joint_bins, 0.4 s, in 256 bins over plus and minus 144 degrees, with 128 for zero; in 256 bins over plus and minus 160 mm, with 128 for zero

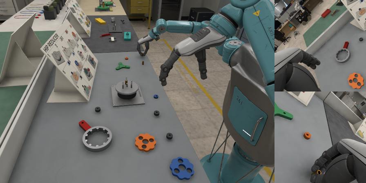R joints 94 99 -77 89 78 -57 24, 466 -660 875, 0 0 -100, 86 -50 0, 3, tips 15 36 124, 24 54 125, 7 55 125. L joints 127 20 -58 91 74 -116 63, 534 92 1150, 0 0 -100, -100 0 0, 96, tips 15 12 123, 21 -106 124, 4 -106 125. Torso joints 156. Base. Camera 750 490 1409, -18 -79 -58, -98 19 3

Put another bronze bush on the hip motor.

131 124 137 134 123 114 136 0 128 128 128 128 128 128 128 128 128 128 128 128 128 128 128 128 255 128 128 128 128 128 128 128 128 128 128 128 128 128
